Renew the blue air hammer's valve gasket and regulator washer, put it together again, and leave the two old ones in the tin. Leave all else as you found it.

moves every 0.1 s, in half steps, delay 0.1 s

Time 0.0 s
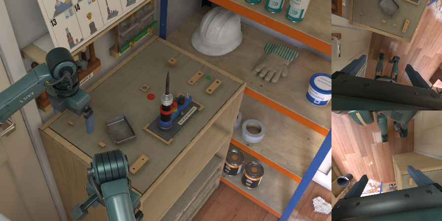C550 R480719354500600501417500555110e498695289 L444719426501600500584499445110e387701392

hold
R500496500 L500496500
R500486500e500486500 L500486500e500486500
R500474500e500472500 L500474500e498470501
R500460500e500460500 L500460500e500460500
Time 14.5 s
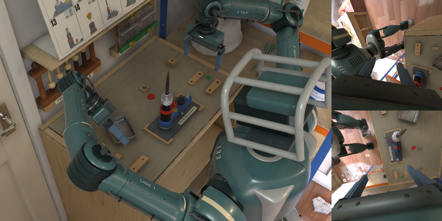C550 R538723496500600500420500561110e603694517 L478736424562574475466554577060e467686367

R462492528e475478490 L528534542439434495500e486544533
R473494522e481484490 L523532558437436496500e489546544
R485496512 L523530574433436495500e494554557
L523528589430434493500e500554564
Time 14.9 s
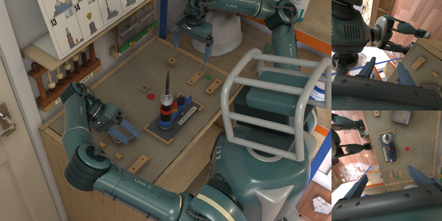C550 R529720503500600500420500560110e598690516 L484744430576561479444579526060e463695374

L521530598429436489500e506562571
L521530604428438484500e514566577
L524534607427442480500e520580577
L526536609426444476500
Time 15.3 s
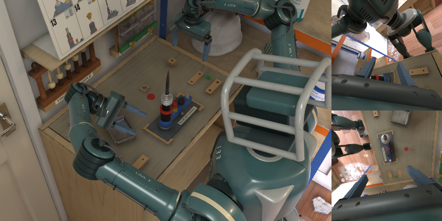C550 R528720504500600500420500560110e597690515 L489751452589544491457577453060e464708389

L532538605425448472500
L532540601424452468500
L536544592425458466500
L535544580429464465500
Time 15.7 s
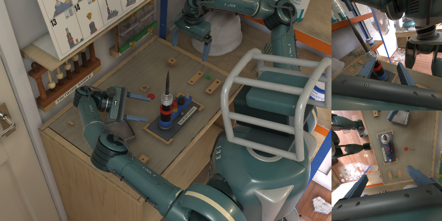C550 R528720504500600500420500560110e597690515 L495759474597524506495542410060e472725404

L529534556445474473500
L519522534464482482500
L508510514483490490500
hold
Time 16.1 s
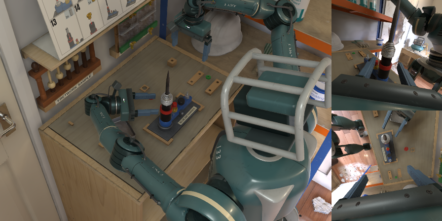C550 R528720504500600500420500560110e597690515 L501765485598510518517505402060e481739412

L498502501500500500500
L501500502
hold
L504500499500500500496
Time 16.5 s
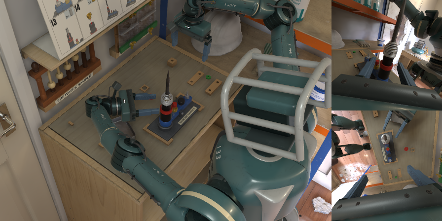C550 R528720504500600500420500560110e597690515 L501766487598508520520500402060e482740412

L518506499
L536508503500500500490
L547508504
L547506504
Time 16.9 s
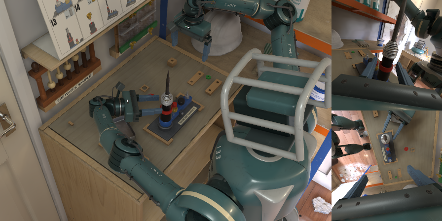C550 R528720504500600500420500560110e597690515 L505767487598508520520500402047e480738411

L538504504
L526502504
L513500503
hold
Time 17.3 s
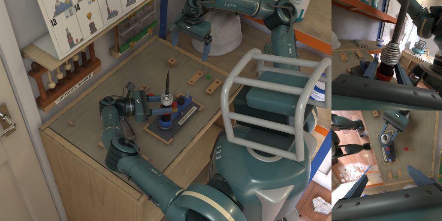C550 R528720504500600500420500560110e597690515 L513768488598508520520500402046e478736410

hold
L500500500500500500480
hold
hold
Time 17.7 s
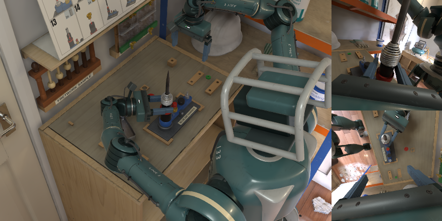C550 R528720504500600500420500560110e597690515 L514768488598508520520500402042e478736410

hold
hold
hold
Le497508497
Le496514491
